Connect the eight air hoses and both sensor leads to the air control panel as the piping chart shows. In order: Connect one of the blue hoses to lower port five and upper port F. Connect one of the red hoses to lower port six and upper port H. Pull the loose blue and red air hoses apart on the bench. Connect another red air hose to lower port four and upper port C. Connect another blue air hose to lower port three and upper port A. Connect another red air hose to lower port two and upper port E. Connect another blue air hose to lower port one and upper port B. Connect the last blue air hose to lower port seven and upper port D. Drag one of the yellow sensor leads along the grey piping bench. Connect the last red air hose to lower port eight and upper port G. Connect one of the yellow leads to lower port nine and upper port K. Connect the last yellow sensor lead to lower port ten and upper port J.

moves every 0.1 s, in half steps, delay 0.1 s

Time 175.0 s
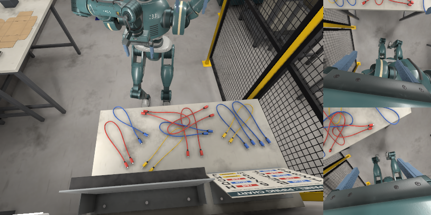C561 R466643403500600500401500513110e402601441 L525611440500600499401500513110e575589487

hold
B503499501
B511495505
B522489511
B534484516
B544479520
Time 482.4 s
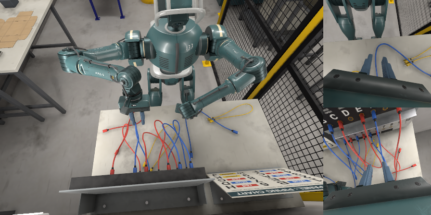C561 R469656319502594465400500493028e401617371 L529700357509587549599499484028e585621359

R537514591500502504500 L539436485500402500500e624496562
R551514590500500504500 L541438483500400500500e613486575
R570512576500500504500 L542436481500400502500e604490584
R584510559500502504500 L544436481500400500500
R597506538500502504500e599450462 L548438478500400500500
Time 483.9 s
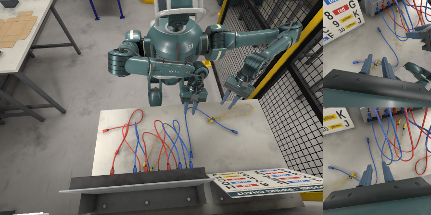C561 R525675337490592462401488497028e457608355 L569665342472587459418500558028e639624415

R518584429498500502500 L576522482500400502500
R516584429498500504500 L577530484500400502500
R515584431498500504500 L579536486500400502500e491496467
R517584431498500504500 L579540488500400502500e487494459
R515582431 L577544490498400502500
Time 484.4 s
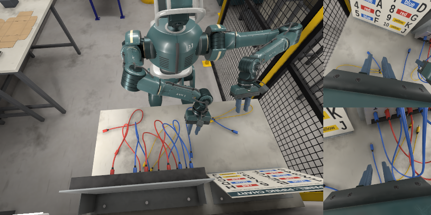C561 R531697319487591461401485498028e467623349 L589672338515587453404500471028e638624412

R513572441496500502500 L571542493498408502500e485502457
R508558452496500502500 L561536495500420502500e487508459
R504538468498500502500 L542526497500442500500
R502522478 L526516498500462500500
R501512488 L512510501500480500500
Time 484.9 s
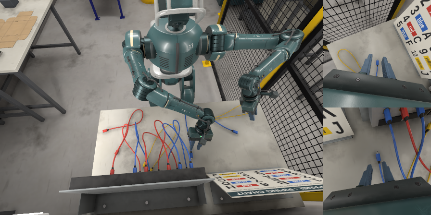C561 R534713306485590460402483499028e475636348 L606681337544587475450500413028e635624402

R500508494 L506504500500490500500
L502502500
hold
hold
R492510493500502500500
R485520489498504500500
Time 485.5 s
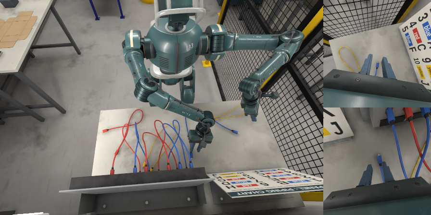C561 R535715305485590459402483499028e476638348 L608682337546586480459501409028e634624400

R483528487498504500500
R489530487500502500500
R493528487e506514500
R495524490
R496514494
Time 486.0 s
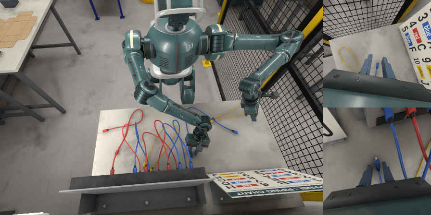C561 R532721301484590460402482501028e475642348 L608682337546586480459501409028e635624400

hold
R498508496500500500472
hold
R496508498500502502500
R492506497
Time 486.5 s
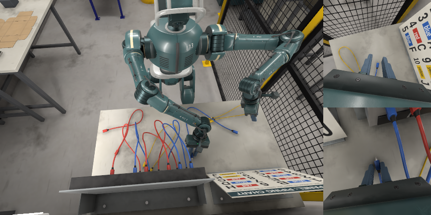C561 R532723301485590459401484500015e476643348 L608683337546587480459500409028e635624400

hold
hold
hold
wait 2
R494482498 L486530499
R502462498500498498500 L470564498
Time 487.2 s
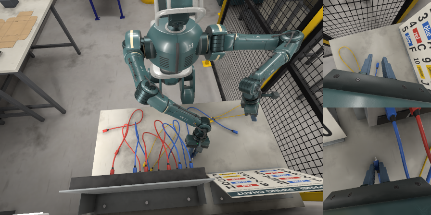C561 R532723301484590459401483501014e476643348 L608683337546586480459500409028e635624400

R534454503502486478500 L456592497500500502500
R562464509503472458500 L450602496e478538442
R577476510506464446500 L452604496e476540442
R579488512508464446500 L456592497500502502500
R561494511507474458500 L468566498
